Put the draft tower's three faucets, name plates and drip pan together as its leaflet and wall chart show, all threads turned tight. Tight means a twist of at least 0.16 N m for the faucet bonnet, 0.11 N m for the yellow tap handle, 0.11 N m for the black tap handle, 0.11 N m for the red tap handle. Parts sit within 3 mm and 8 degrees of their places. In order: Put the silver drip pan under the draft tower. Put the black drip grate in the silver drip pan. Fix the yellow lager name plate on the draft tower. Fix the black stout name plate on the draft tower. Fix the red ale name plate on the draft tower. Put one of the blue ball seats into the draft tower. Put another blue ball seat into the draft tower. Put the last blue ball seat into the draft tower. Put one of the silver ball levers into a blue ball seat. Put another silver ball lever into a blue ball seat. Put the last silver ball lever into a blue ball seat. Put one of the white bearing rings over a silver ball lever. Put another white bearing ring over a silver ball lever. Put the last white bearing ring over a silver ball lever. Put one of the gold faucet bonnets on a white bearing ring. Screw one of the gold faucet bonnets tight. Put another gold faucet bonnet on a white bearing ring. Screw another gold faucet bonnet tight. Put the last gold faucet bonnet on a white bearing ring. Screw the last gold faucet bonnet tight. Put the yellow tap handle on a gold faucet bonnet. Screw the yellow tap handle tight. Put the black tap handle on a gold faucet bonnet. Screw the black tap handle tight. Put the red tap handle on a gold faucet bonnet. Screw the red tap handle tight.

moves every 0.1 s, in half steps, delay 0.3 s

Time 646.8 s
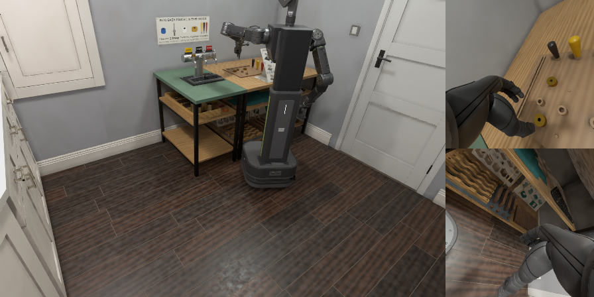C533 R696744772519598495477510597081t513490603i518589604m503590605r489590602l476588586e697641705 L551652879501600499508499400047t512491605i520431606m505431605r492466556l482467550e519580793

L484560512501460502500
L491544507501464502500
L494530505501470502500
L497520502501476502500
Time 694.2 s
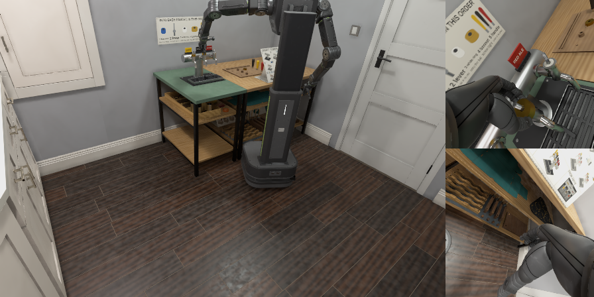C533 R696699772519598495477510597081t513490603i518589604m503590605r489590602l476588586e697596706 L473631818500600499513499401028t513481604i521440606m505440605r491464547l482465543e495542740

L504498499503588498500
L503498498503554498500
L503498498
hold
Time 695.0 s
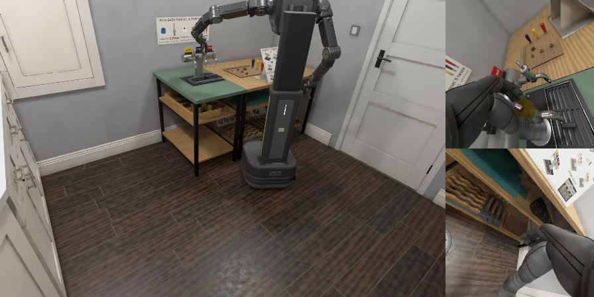C533 R696699772519598495477510597081t513490603i518589604m503590605r489590602l476588586e697596706 L473631818500600500452500412028t512481604i521441605m506441605r491464547l482465543e497550748

Lt500501500i500499500m500499500
Lt500501500i500498500m500498500
Lt500501500i500498500m500498500
Lt500502500i500498500m500498500
Lt501504500i500497500m500496500r500501502l500500501
Lt501503500r500502505l500502504
Lt501501500i499499500m500499500r500500504l500501503
Lr500500502l501502504
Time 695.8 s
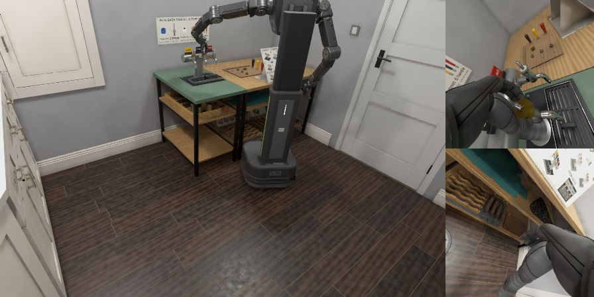C533 R696699772519598495477510597081t513490603i518589604m503590605r489590602l476588586e697596706 L473631818500600500452500412034t512484604i521437606m506437605r491464547l482465543e497550748

L503498500500478500500r500500502l501501503
L502498499498434501500l501501503
L500498497498406501500r500500502
L502496496501408502500r500500502
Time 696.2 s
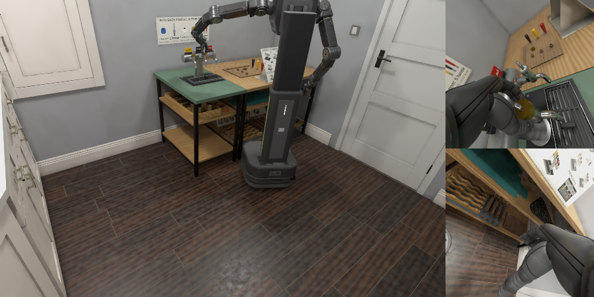C533 R696699772519598495477510597081t513490603i518589604m503590605r489590602l476588586e697596706 L473631818500600500452500412039t512486604i520435606m506435605r491465551l482467547e497550748

L504496499503426500500l500500501
L504496502503438500500
L504498502502444499500r500500501
L503498500502442499500
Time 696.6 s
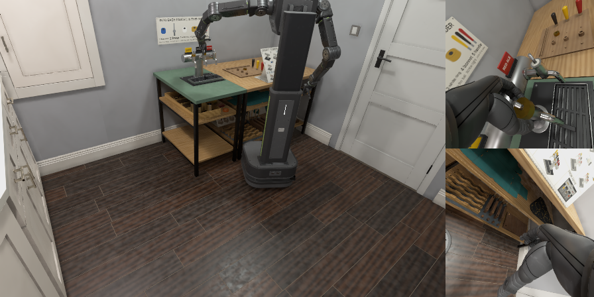C533 R696699772519598495477510597081t513490603i518589604m503590605r489590602l476588586e697596706 L473632818500600498492498400039t513486604i520435606m506435605r491466554l482467549e496545742

L504498499501438502500
L503496500501432502500
L500494503502428503500
L500494503502416503500
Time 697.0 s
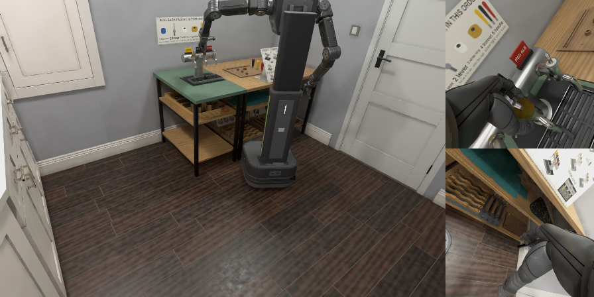C533 R696699772519598495477510597081t513490603i518589604m503590605r489590602l476588586e697596706 L473632818501600498531498405039t513486604i520435606m506435605r491466555l482467550e495542740

L500496503502394503500
L501498502501374502500
L501498502500362503500e516534573
L503498500500380503500
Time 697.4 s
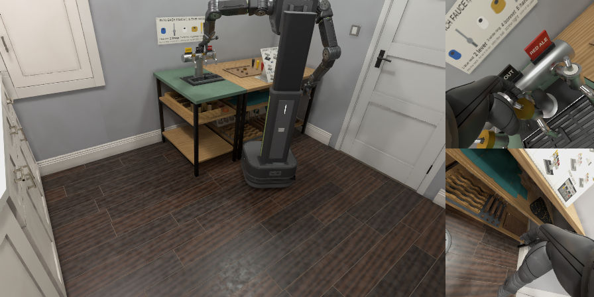C533 R696699771519598495477510597081t513490603i518589604m503590605r489590602l476588586e697596706 L473632818501600499564498423039t513486604i520435606m506435605r491466555l482467550e495543740

L504496499497422502500
hold
hold
hold
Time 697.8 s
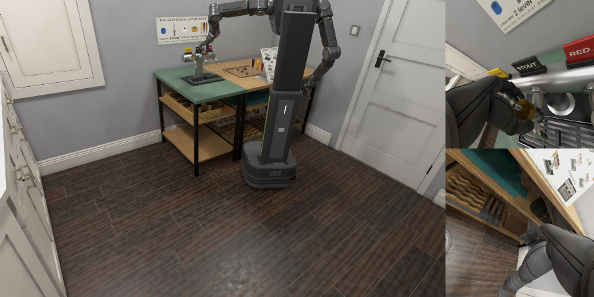C533 R696699771519598495477510597081t513490603i518589604m503590605r489590602l476588586e697596706 L473632818501600501599499485039t513486604i520435606m506435605r491466555l482467550e497548750

hold
Lt500498500i500503500m500503500
Lt500495500i500506500m500506500
Li500506500
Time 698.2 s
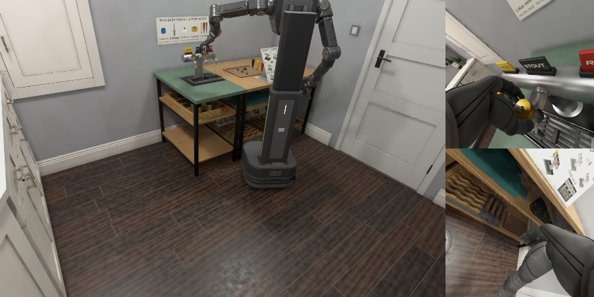C533 R696699772519598495477510597081t513490603i518589604m503590605r489590602l476588586e697596706 L473631818501600500600499501039t513486604i520435606m506435605r491466555l482467550e498549753

Lt500495500i500506500m500506500
Lt500496499i500504499m500503499
Lt501485497i499508498m499507497r500500499l500499498
Lt502475492i498512496m499511495r500500498l501500498
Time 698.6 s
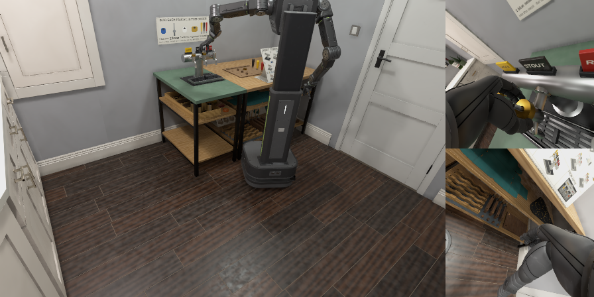C533 R696699772519598495477510597081t513490603i518589604m503590605r490590602l476588586e697596706 L473631818501600499600499501032t513484605i520440606m506440606r491466555l482467550e498549753

Lt503473491i498514496m499512495l501500498
Lt503473491i498515496m500513495r500500498l501500498
Lr500500498
L502498499501504502500r500500498l500500498
L502498499501540502500r500500498l500500498
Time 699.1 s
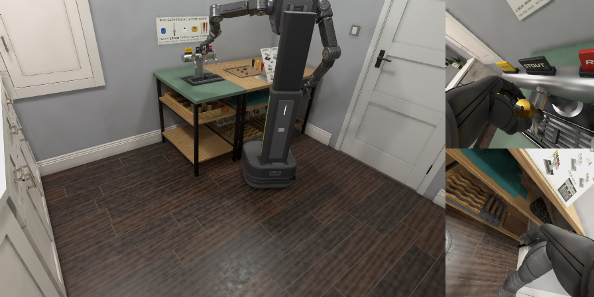C533 R696699772519598495477510597081t513490603i518589604m503590605r489590602l476588586e697596706 L473632818501600499600499501028t512482604i520441605m505441605r492466553l483467547e498549753

L502498499500586500500
L502498499502622499500r500500498l500500498
L502498499502634499500
L503498498502622499500
L503498498502602499500m499512496r500499498l500499499
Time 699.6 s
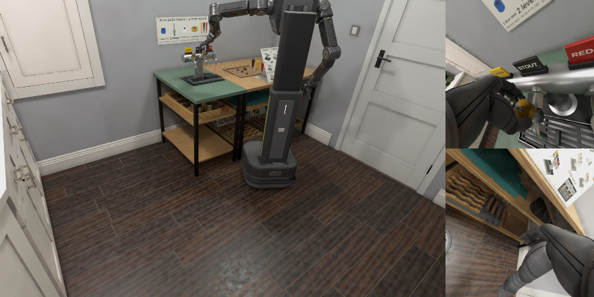C533 R696699772519598495477510597081t513490603i518589604m503590605r489590602l476588586e697596706 L473632818500600499596500473028t512482604i520441605m505441605r492466550l482467545e497547750

L503498498502584499500
L503498498502576499500
L503498498503568500500
L502498499503562500500
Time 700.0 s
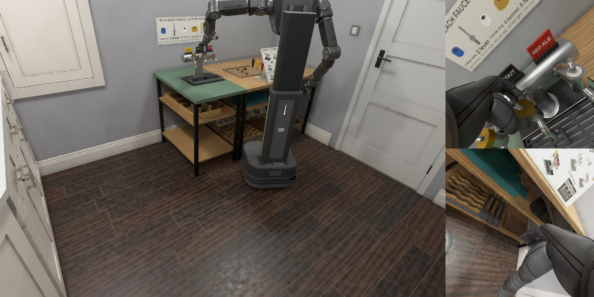C533 R696699771519598495477510597081t513490603i518589604m503590605r489590602l476588586e697596706 L473632818501600499557498418028t513481604i520440606m505441605r492465548l482466544e495543741

L502498499501556502500
L502498499501554502500
L502498499502556499500
L502498499502578499500
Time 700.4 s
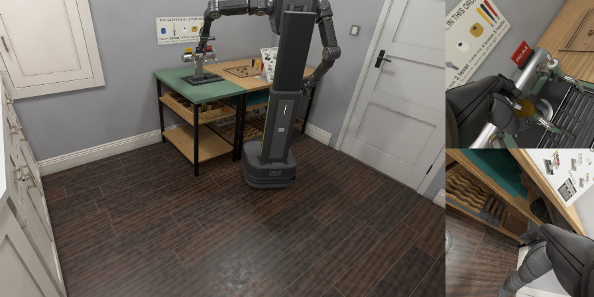C533 R696699772519598495477510597081t513490603i518589604m503590605r489590602l476588586e697596706 L473632818501600499521499402028t513481604i520440606m504441605r492465548l482466543e495542740

L503498500502604499500
L504498499503592498500t500475492i498516495m501513495r500499499l500499499
L504498499503558498500
hold
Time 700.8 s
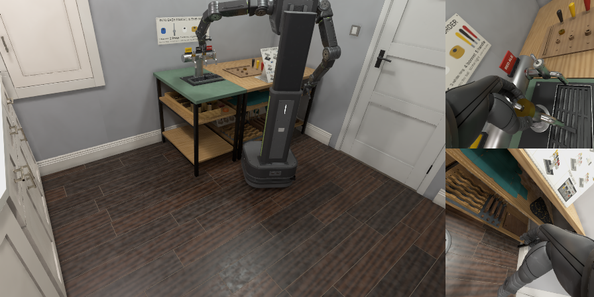C533 R696699772519598495477510597081t513490603i518589604m503590605r489590602l476588586e697596706 L473632818500600498484498401028t514481604i520440606m504441605r492465548l482466543e496545742

hold
hold
hold
Lt501484496i499509498m500508498
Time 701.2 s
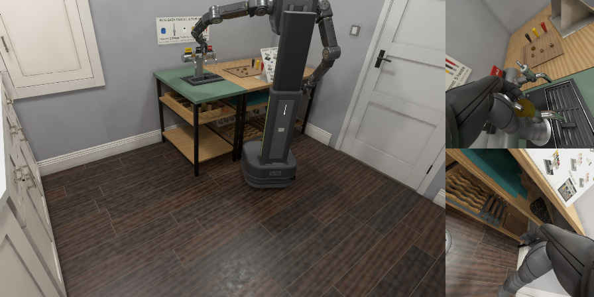C533 R696699772519598494477510597081t513490603i518589604m503590605r489590602l476588586e697596706 L473632819500600499452500412028t513482604i520441605m506441605r492464547l482465542e498551748

Lt500497500i500502500m500501500
Lt500501500i500499500m500499500
Lt500501500i500498500m500499500
Lt500501500i500498500m500498500
Lt500502500i500498500m500498500
Lt500504500i500497500m500496500
hold
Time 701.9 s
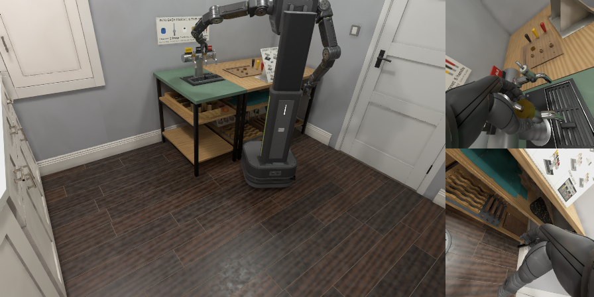C533 R696699772519598495477510597081t513490603i518589604m503590605r489590602l476588586e697596706 L473632818500600499452500412034t512484604i521438606m506438605r492464547l482465542e498551748

Lt500502500m500499500r500502502l500501501
Lt501500500i499500500r500502505l500502504
L502498499500482500500t500499500r500501504l500501503
L502498499500440500500t500499500r500500503l501501505
L500498497498408501500t500499500r500500502
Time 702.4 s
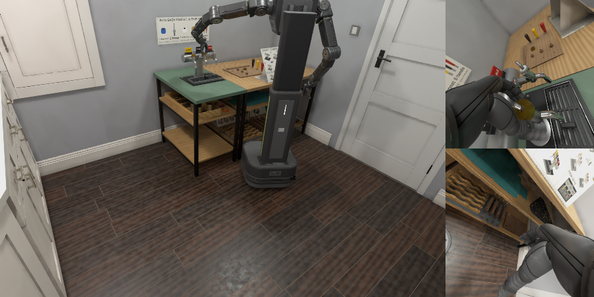C533 R696699772519598495477510597081t513490603i518589604m503590605r489590602l476588586e697596706 L473632818500600499452500412040t512488604i521435606m506435605r492465547l482465543e498551748

L502496496501408502500l501500503
L503494498503424500500r500500502
L504496499503438500500l500500501
L504498502503442500500r500500502
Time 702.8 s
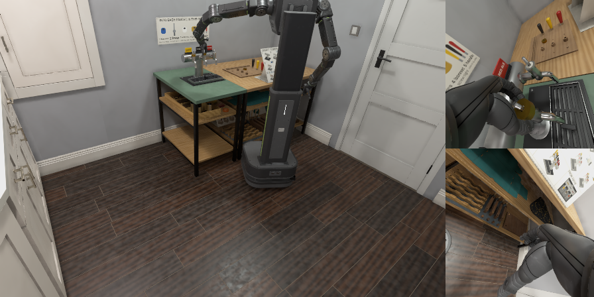C533 R696699772519598495477510597081t513490603i518589604m503590605r489590602l476588586e697596706 L473632818500600498477498403039t512487604i520436606m506435605r492466552l482467548e496547744

L504498502503442500500
L504498502502438499500
L503496500500432500500
L501496502501428502500
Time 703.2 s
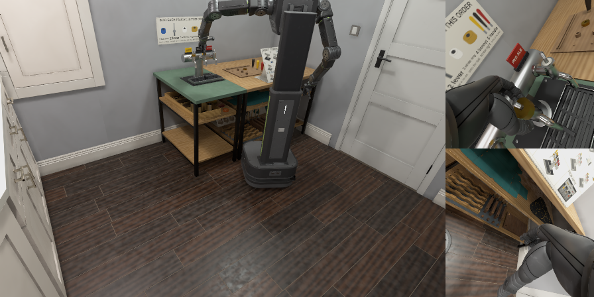C533 R696699771519598495477510597081t513490603i518589604m503590605r489590602l476588586e697596706 L473632818500600498518498402038t512486604i520435606m506435605r492466554l482467549e495543740

L500494503502418503500
L500496503502396503500
L498496501500376503500
L500498500500364503500
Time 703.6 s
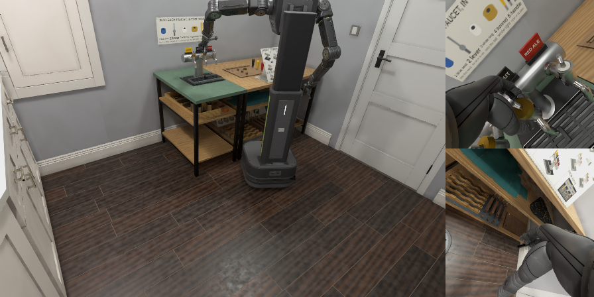C533 R696699771519598495477510597081t513490603i518589604m503590605r490590602l476588586e697596706 L474632818502600498553498415039t512486604i520435606m506435606r492466555l482467550e495542740

L503498500500376503500e518536569
L504498499500418503500
L504498499497458502500
hold
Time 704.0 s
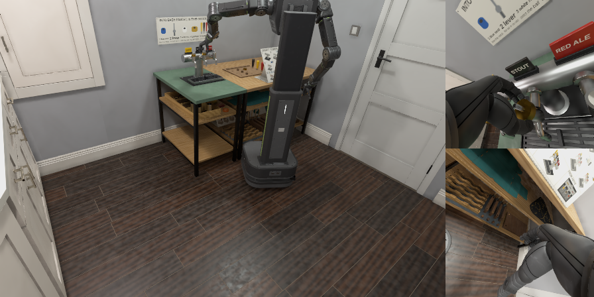C533 R696699771519598495477510597081t513490603i518589604m503590605r489590602l476588586e697596706 L473632818501600500594499466038t512486604i520435606m506435605r492466555l482467550e496547746

L503498498
L503498498500500500500
Lt500498500i500502500m500502500
Lt500495500i500506500m500506500
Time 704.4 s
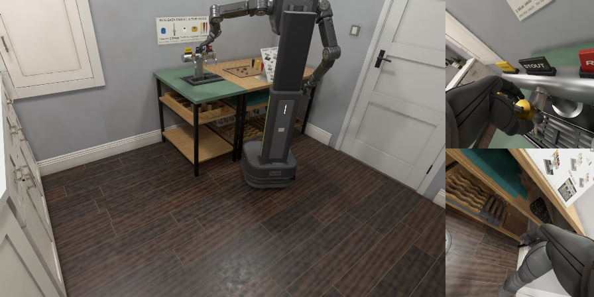C533 R696699772519598495477510597081t513490603i518589604m503590605r489590602l476588586e697596706 L473632819500600500600500501038t512486604i520435606m506435605r492466555l482467550e498550753

Lt500495500
Lt500495500i500506500m500506500
Li500503499m499502499
Lt501486497i499507498m499507497r500500499l500500499
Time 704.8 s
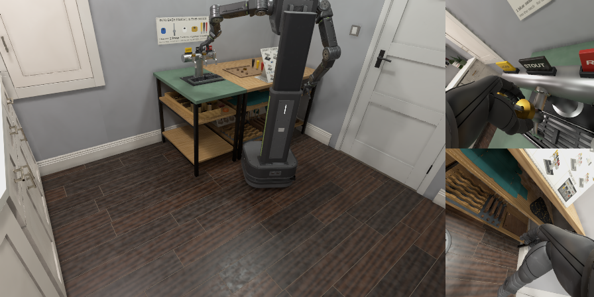C533 R696699772519598495477510597081t513490603i518589604m503590605r489590602l476588586e697596706 L473632818500600500600500501033t513484605i520439606m506439606r492466555l482467550e498550753

Lt502476493i499511497m499511496r500500497l500500498
Lt502473491i498513496m500513495l501500498
Lt502472491i498515496m500514495l501500498
Lt502473491r500500498l501500498
L502496499500504500500r500500498
L502498499500538500500r500500498l500500498
L502498499500582500500
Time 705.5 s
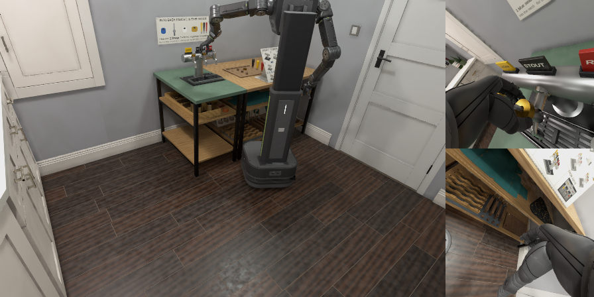C533 R696699772519598495477510597081t513490603i518589604m503590605r489590602l476588586e697596706 L473632818500600500600500501029t513482604i520441605m505440605r492466552l483467547e498550753

L502498499500618500500r500500498l500500498
L503498498502634499500
L502498496502624499500
L502498496502604499500t501473491r499499499l500499499
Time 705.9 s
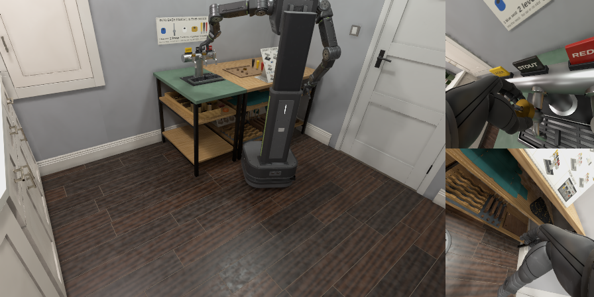C533 R696699772519598495477510597081t513490603i518589604m503590605r489590602l476588586e697596706 L473632819500600499597499474029t513482605i519441605m505441605r492466550l483467545e497548750

L503498498502586499500
L503498498502576499500
L502498496503568500500
L500498497503562500500r500499499l500499499
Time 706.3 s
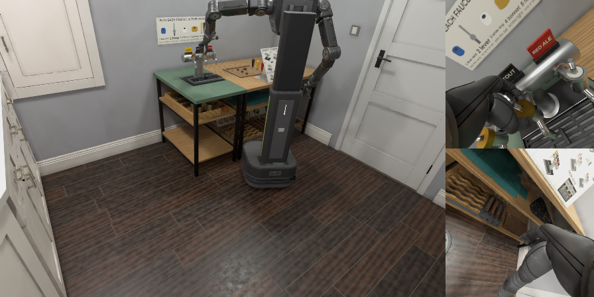C533 R696699772519598495477510597081t513490603i518589604m503590605r489590602l476588586e697596706 L473632819501600498554498416029t513482604i520441605m505440605r492466548l482466543e495543740

L500498497503556500500
L500498497501556502500
L502498499503556500500
L500498497502576499500
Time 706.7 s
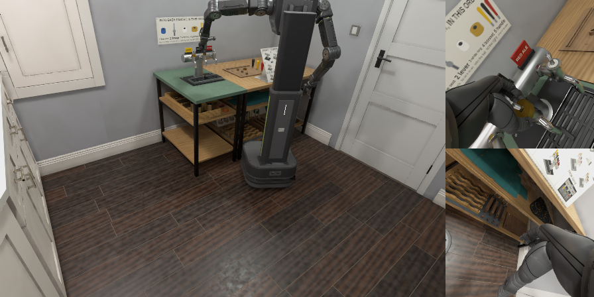C533 R696699772519598495477510597081t513490603i518589604m503590605r489590602l476588586e697596706 L473632818501600499523499403029t513482604i520441605m505440605r491465547l482465543e495542740

L502498499502602499500
L502496499503594498500
L502496499503560498500
L502496499502526499500
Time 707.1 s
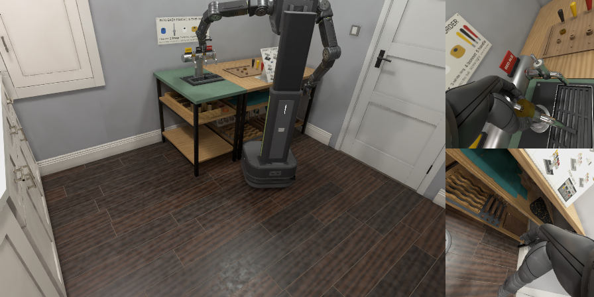C533 R696699772519598495477510597081t513490603i518589604m503590605r489590602l476588586e697596706 L473632818500600498485498401029t513482604i520440605m505440605r492465547l482465543e496545742

hold
hold
hold
Lt499482495i499510497m500509497r500499500
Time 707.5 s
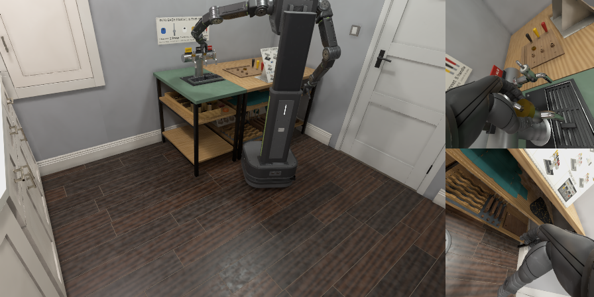C533 R696699772519598495477510597081t513490603i518589604m503590605r489590602l476588586e697596706 L473632818501600500453500412029t513482604i520441605m505440605r492465547l482465543e498551748

Lt500496499i500502499m500502499r500499500
Lt500501500i500499500m500499500r500501500
Lt500501500i500499500m500499500r500501500
L503498498t500502500i500498500m500498500
Lt500502500i500498500m500498500
Lt500504500i500496500m500496500r500500502l500501501
Lt499502500i500498500m500498500r500501503l500501502
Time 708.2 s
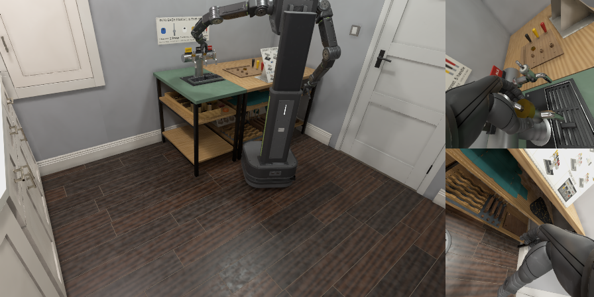C533 R696699772519598495477510597081t513490603i518589604m503590605r489590602l476588586e697596706 L473632818500600500452500412034t513484605i520438605m506438605r492465547l482465542e498551748

L502498499500486500500l500501505
L500498500498446501500r500501505
L500500497498410501500t500499500
L502498496501406502500r500500503
L505496496503420500500r500500502l500500501
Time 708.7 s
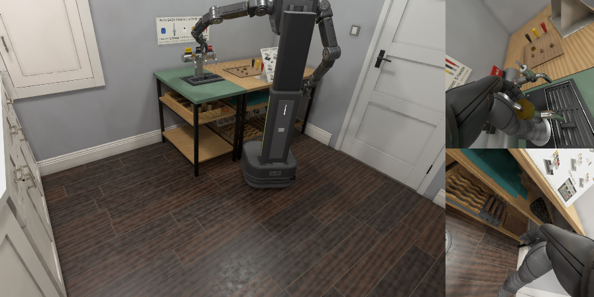C533 R696699772519598495477510597081t513490603i518589604m503590605r489590602l476588586e697596706 L473632818500600500454500411039t513487605i520435605m506435605r492466550l482466545e497551748

L506494501503436500500l500500501
L504496502503442500500l500500501
L504498502502442499500r500500501l501501502
L504498502502436499500
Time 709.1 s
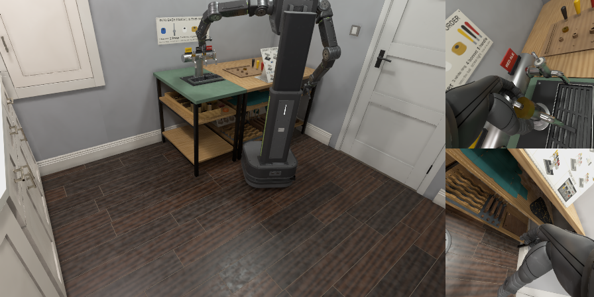C533 R696699771519598495477510597081t513490603i518589604m503590605r489590602l476588586e697596706 L473632818500600498501498400039t513486604i520435605m506435605r492467554l482466548e495545741

L503496500501432502500
L501494502502428503500
L500494503502418503500
L500496503501396502500
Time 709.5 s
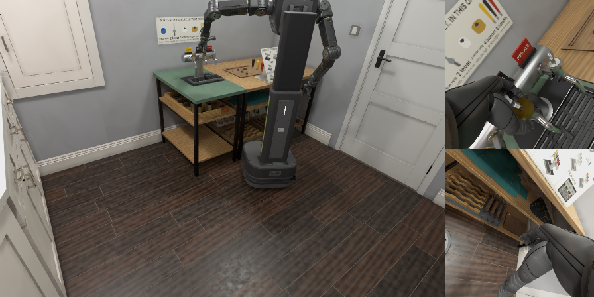C533 R696699772519598495477510597081t513490603i518589604m503590605r489590602l476588586e697596706 L473632818501600498534498406038t513486605i520435605m506435605r492467555l482467550e495542739

L500498503501376502500
L501498502500364503500
L503498500498376504500e520540571
L504498499497416502500
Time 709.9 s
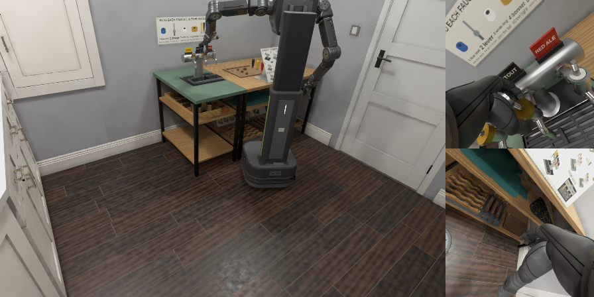C533 R696699771519598495477510597081t513490603i518589604m503590605r489590602l476588586e697596706 L473632818502600499580498439038t513486605i520435605m506435605r492467555l482467550e496546743

hold
L503498498498486501500
hold
hold
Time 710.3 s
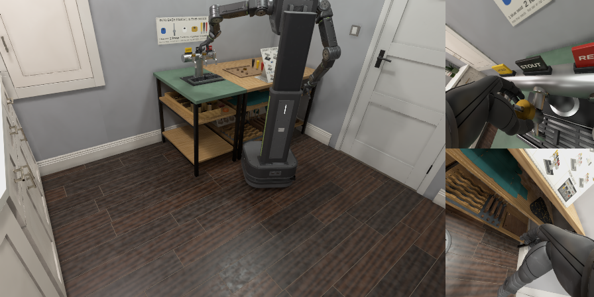C533 R696699772519598495477510597081t513490603i518589604m503590605r489590602l476588586e697596706 L473632819501600500600499495038t513486605i520435605m506435605r492467555l482467550e498550751

Lt500498500i500502500m500502500
Lt500495500i500505500m500505500
Li500505500m500505500
Lt499500500i500505500m500505500
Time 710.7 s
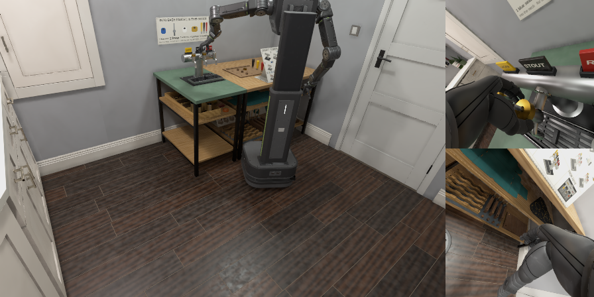C533 R696699771519598495477510597081t513490603i518589604m503590605r489590602l476588586e697596706 L473632818500600500600500502038t513486605i520435605m506435605r492467555l482467550e498551752

Lt500501500i500506500m500501500
Lt501491498i499504499m500504498
L503498498t502480495i499507498m499508497r500500498l500500498
Lt502476493i499509497m499510496
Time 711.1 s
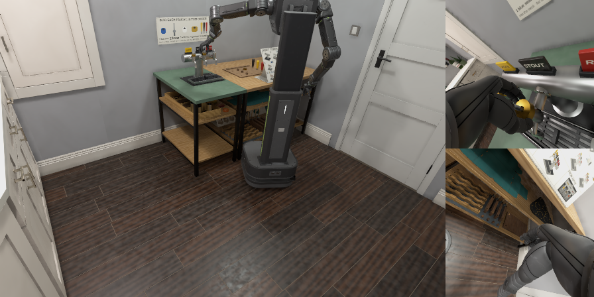C533 R696699772519598495477510597081t513490603i518589604m503590605r489590602l476588586e697596706 L473632819500600499600500501032t513484605i520439606m506439606r492467555l482467550e498551752

Lt501480495i499508498m500508497r500500497l501500498
Li499510497m500509497l501500498
L502496499500502500500r500500498
L502498499500538500500t501480495i498510498r500500498l500500498
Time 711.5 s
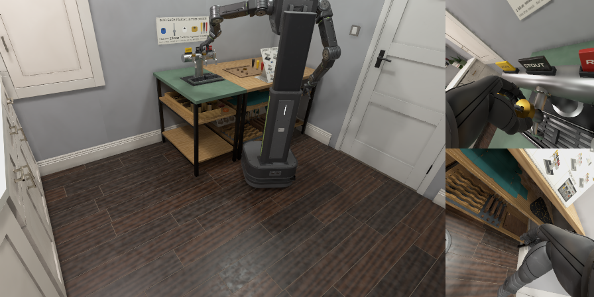C533 R696699772519598495477510597081t513490603i518589604m503590605r489590602l476588586e697596706 L473632818500600499600500501029t513482604i520441605m505440605r492467554l482467549e498551752

L502498499502582499500
L502498499502620499500t502478494m500510497r500500498l500500498
L502498496502634499500t502476493i499511497m500511497r500500498
L502498496502624499500t502473491i499513496m500512496r500500498l500499498
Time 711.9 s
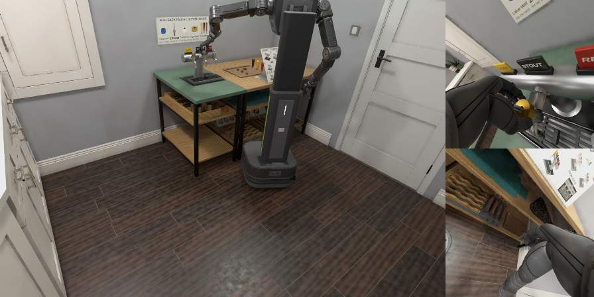C533 R696699772519598495477510597081t513490603i518589604m503590605r489590602l476588586e697596706 L473632819500600499600500491029t513482604i520441605m505441605r492467551l483467546e498550752

L503498498502604499500r500499498
L503498498502586499500
L503498498502576499500l500499499
L503498498503568500500
